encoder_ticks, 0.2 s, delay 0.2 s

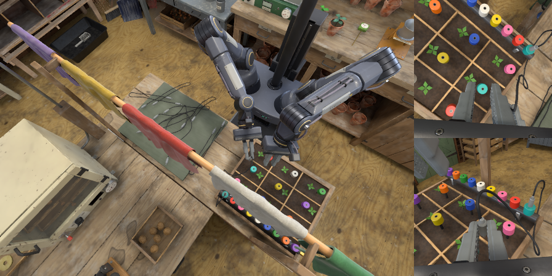R joints -10 36 34 110 49 -22 102, 510 125 219, 66 61 -44, 68 -73 1, 11. L joints -11 13 8 89 -35 67 -120, 509 202 287, 38 9 -92, 54 -83 14, 20. Torso joints 510. Base. Camera 784 155 1018, -27 -26 -92, -59 80 -5
1934,2457,2433,3294,2609,1800,3204,11,1921,2195,2145,3057,1647,2813,687,20,510,0,0,2048

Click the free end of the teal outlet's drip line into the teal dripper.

1871,2555,2418,3261,2618,1701,3225,0,1992,2204,2128,2927,1867,3091,644,20,509,0,0,2048
